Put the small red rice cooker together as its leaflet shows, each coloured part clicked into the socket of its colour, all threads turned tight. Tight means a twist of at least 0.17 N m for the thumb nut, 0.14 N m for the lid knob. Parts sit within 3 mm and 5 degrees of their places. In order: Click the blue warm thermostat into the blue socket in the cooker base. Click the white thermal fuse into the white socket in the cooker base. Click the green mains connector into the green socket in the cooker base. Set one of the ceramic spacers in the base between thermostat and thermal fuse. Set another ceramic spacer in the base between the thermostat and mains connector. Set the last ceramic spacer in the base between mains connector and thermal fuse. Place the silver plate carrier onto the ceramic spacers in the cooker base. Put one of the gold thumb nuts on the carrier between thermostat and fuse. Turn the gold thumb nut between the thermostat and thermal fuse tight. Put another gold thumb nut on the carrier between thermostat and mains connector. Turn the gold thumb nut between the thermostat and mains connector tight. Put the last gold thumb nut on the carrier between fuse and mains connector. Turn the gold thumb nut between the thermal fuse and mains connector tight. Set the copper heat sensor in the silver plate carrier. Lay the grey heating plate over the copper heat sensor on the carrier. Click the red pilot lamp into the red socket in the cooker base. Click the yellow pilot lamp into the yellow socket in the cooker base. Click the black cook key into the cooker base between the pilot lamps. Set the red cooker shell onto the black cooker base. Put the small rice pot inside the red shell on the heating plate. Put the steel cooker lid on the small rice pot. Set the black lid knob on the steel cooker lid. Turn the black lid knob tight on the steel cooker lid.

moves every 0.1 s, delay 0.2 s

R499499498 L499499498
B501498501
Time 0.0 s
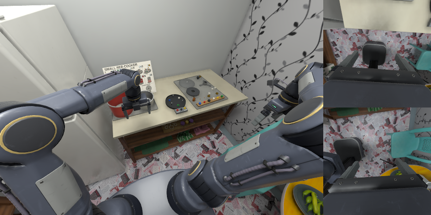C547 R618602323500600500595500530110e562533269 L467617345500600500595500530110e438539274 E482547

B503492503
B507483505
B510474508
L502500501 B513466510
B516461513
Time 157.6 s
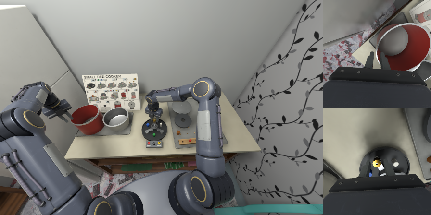C547 R486665369500600499593500463039e543566333 L356636350500600500567500574019e401561288 E486547

R541483493e532484484
R548489491500498500500e534485482
R551494490
R552497491500498500500
R553499491
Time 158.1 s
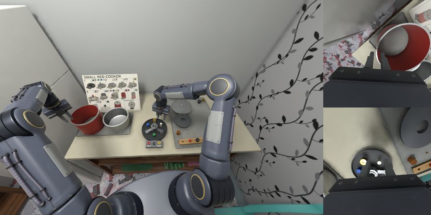C547 R501655367500600500594500465039e556558326 L356636350500600500567500574019e401561288 E486547

R554499490499498500500
R554499490
R555499490500498500500
R553499490e521494477
R554500490500498499500e520495477
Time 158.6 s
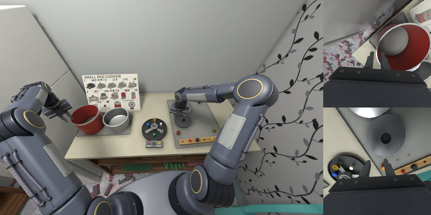C547 R527654362500600499595500468039e572551312 L356636350500600500567500574019e401561288 E486547

R553500491
R555499490500498500500
R553499490500498500500
R553500491500498500500
R550501491
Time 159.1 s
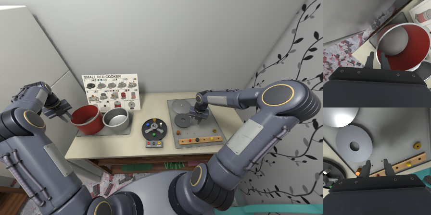C547 R559654357500600500596500471039e581548299 L356636350500600500567500574019e401561288 E486547

R546502491500498499500
R543504492500498499500
R541508493
R531511494500499500500
R517513496
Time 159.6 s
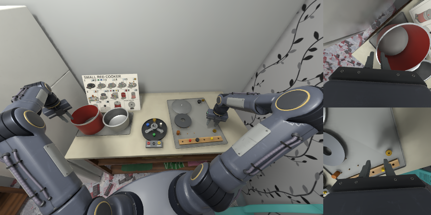C547 R586655353500600499597500475039e586547292 L355636350500600500567500574019e401561288 E486547

R507511498e508508503
R503507499
R501503499
hold
hold
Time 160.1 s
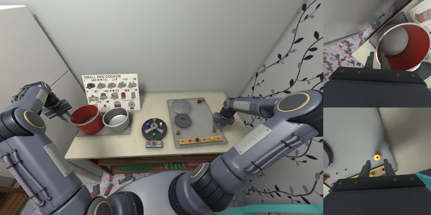C547 R595661351500600499597500476039e590551293 L355636350500600500567500574019e400561288 E486547

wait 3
R499499499
hold
hold
R500499499
hold
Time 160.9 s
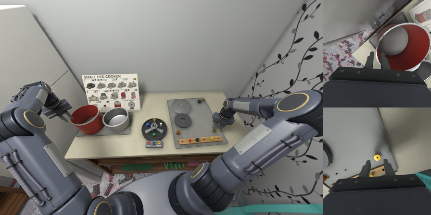C547 R595661351500600499597500475039e590551293 L355636350500600500567500574019e400561288 E486547

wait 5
R500506499
R501514499
R501518499
R500518499
R500516498
R500514499
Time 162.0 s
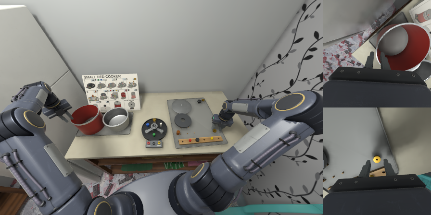C547 R595667351500600499597500475039e591553295 L355636350500600500567500574019e400561288 E486547

R500508499
hold
R500499499
hold
R500499499500500500462
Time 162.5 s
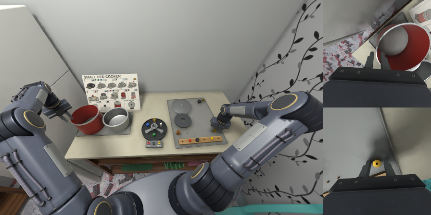C547 R595673351500600499597500475039e593556298 L355636350500600500567500574019e400561288 E486547

hold
hold
hold
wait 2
R500498499
R500493499
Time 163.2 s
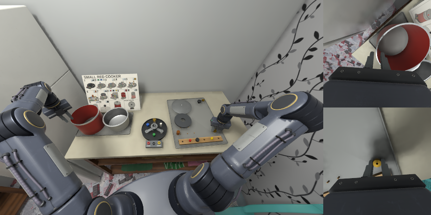C547 R595673351500600499597500475023e593556298 L355636350500600500567500574019e400561288 E486547

R499487499
R496480499500498500500
R490474499500494500500
R478473499500487500500
R465475498500480500500
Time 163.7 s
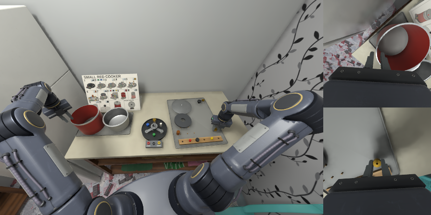C547 R594666351500600499597500478023e591553296 L355636350500600500567500574019e400561288 E486547

R457480498500475500500
R451486497500472501500
R450491497500470501500e496498503
R449495497500469500500
R447497497500469500500
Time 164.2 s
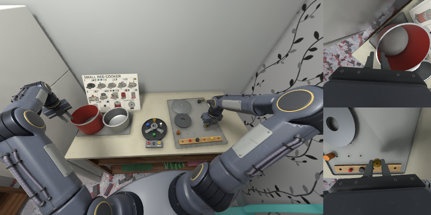C547 R573655350500600499598500521023e585546291 L356636350500600500567500574019e401561288 E486547

R445497497500469501500
R446497497500469501500
R446497497500468501500
R447497497500469501500e493512526
R448497497500469500500e491514529
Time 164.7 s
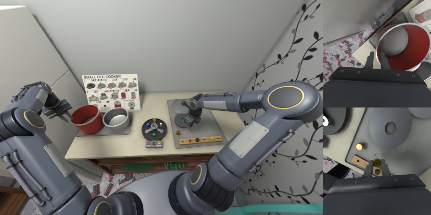C547 R543654349500600499569500572023e582548298 L356636350500600500567500574019e401561288 E486547

R448497497500469500500e487514531
R446497497500468501500
R447498497500469501500
R447497498501469501500
R448498497501470500500
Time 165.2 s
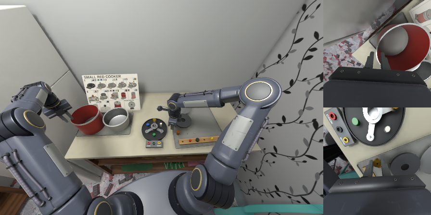C547 R517653348500600499522501598023e575555314 L356636350500600500567500574019e401561288 E486547

R450499497500471500500e470519529
R452500497500472501500e469521527
R456502498500474501500
R459506497500475501500
R465510498500479500500
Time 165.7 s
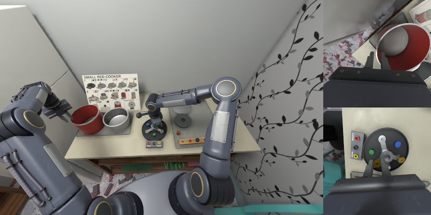C547 R486653347500600499461501592023e559564330 L356636350500600500567500574019e401561288 E486547

R477514498500486500500
R489515499501493501500
R497509499
hold
hold
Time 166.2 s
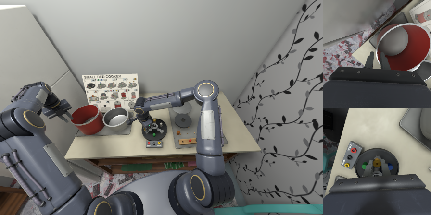C547 R473659346500600500437500578023e546572337 L356636350500600500567500574019e401561288 E486547

hold
hold
hold
R502499500
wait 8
R501501500
R501503501
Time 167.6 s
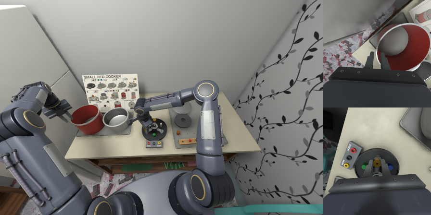C547 R473659346500600500437500578023e546572337 L356636350500600500567500574019e401561288 E486547

R501504501
R502504501
R502504501
R501505500
R501505499
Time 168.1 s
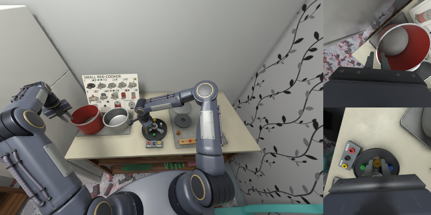C547 R473661347500600500437500578023e546573338 L356636350500600500567500574019e401561288 E486547

R501505499
R501504499
hold
R501499499
hold
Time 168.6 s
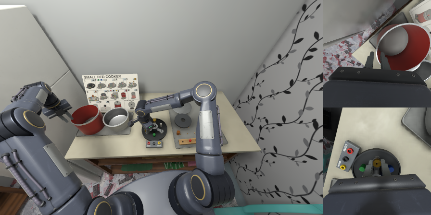C547 R474664347500600500437500578023e545574338 L356636350500600500567500574019e401561288 E486547

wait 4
R500499499500500500506
hold
hold
R500499499500513500500
R500499499500535500500
R500499499500549500500
R500499499500553500500e493490494
R500499499500552500500
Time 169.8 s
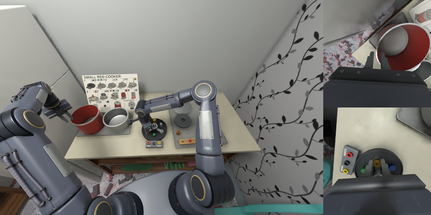C547 R473664347500600500457500590023e544572337 L356636350500600500567500574019e401561288 E486547

R500499500500552500500
R500499500500552500500
R500499500500554500500e492491494
R500499500500554500500
R500499500500553500500
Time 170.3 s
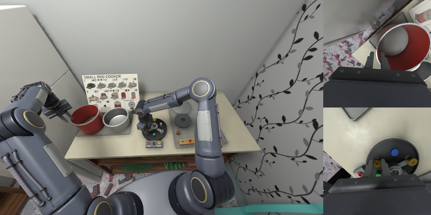C547 R473664347500600500551500586023e540566333 L356636350500600500567500574019e401561288 E486547

R501499500500553500500
R501499500500552500500
R501499500500552500500e490492492
R501499500500553500500
R501499500500552500500
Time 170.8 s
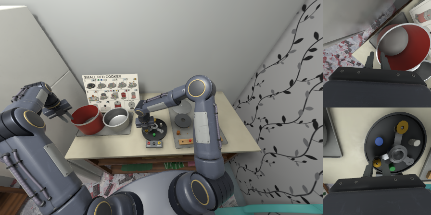C547 R473664347500600499600500504023e535560328 L356637350500600500567500574019e401561288 E486547

R501499500500553499500e488493490
R502499500500539499500
R502499500500519500500
hold
hold
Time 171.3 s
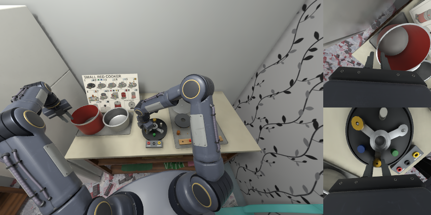C547 R473664347500600499564500423023e529555323 L356636350500600500567500574019e401561288 E486547

R502499500501499500510
hold
hold
hold
hold
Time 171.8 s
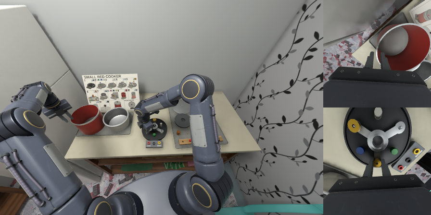C547 R473664347499600500560500420023e529555323 L356636350500600500567500574019e401561288 E486547

hold
R501500499500494500500
R501500499500474500500
R501500499500455500500
R501499500500448500500e512512514
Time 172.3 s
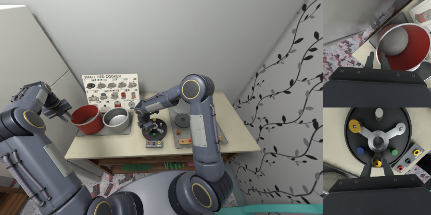C547 R473664347500600500564500423033e529555323 L356636350500600500567500574019e401561288 E486547

R501499500500445500500
R501500499500446500500
R501500499500445500500
R501499499500446500500e511513511
R501499499500446500500
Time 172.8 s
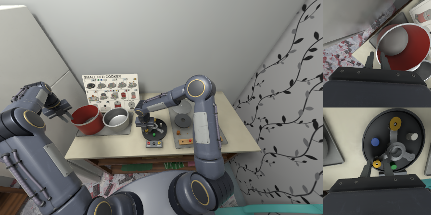C547 R473664347500600500600500507033e535560328 L356637350500600500567500574019e401561288 E486547

R501500499500444500500
R501500500500445501500
R501500499500446500500e509515510
R501499499500446500500
R501499499500445500500
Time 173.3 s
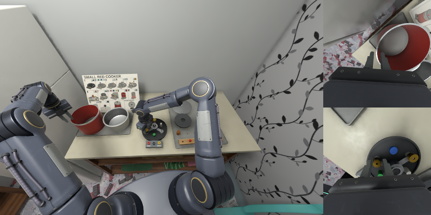C547 R473664347500600500545500589033e541566334 L356636350500600500567500574019e401561288 E486547

R501499499500446500500
R500500499500445500500e507515509
R500500500500444500500
R501500500500446501500
R501499499500446501500e506514506
